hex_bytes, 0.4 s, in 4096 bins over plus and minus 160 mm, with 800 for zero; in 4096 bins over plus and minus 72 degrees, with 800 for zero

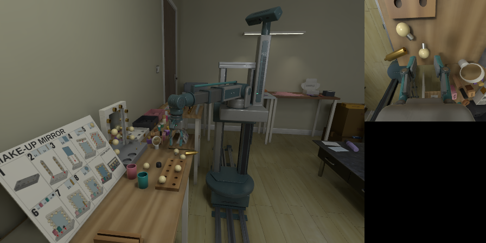R -32 424 979, -2 100 0, -99 -2 15, 40. Base. Camera 492, 0 29 96, 100 -1 0

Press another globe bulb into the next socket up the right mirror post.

7F57F37FD80580380D969800800800
